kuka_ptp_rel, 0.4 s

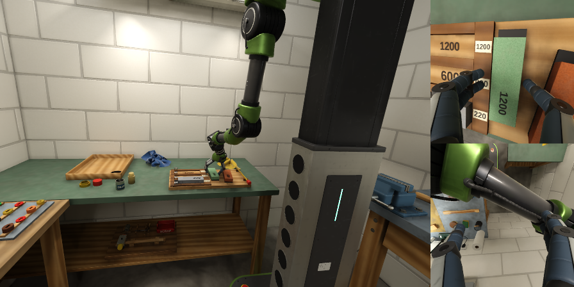R joints 27 80 135 24 113 -17, 219 -339 1589, 8 -6 -100, 99 13 7, 126, tips 0 -75 146, 12 74 147, -12 74 147. L joints 13 1 74 28 -70 63, 493 299 814, 24 28 -93, 4 -96 -28, 67, tips 0 45 146, 12 -39 147, -12 -39 147. Torso joints 801. Base. Camera -662 494 1282, 96 -17 -23, -16 -99 6

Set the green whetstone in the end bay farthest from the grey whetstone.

R: PTP_REL {A1 0.07, A2 0.02, A3 0.01, A4 0.03, A5 -0.01, A6 -0.06}
L: PTP_REL {A1 3.37, A2 1.31, A3 -2.90, A4 6.40, A5 -2.59, A6 -4.48}
L: GRIP(62.6)
L: SET_thumb({thumb_x 0.0, thumb_y -3.1, thumb_z 0.0})
